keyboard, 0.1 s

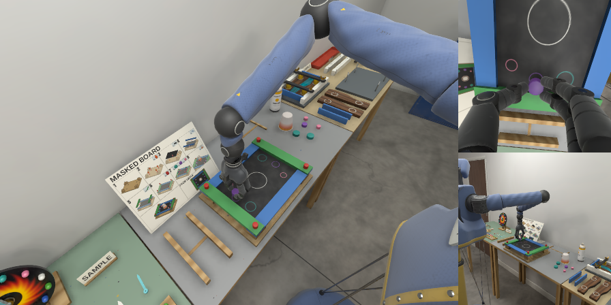R -26 767 483, -2 100 0, 77 1 -64, 21, tips 0 -23 177, 15 20 178, -15 21 178. Base. Camera 1773, -5 74 67, 100 7 0

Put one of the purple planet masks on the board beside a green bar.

> f9 s1 x15
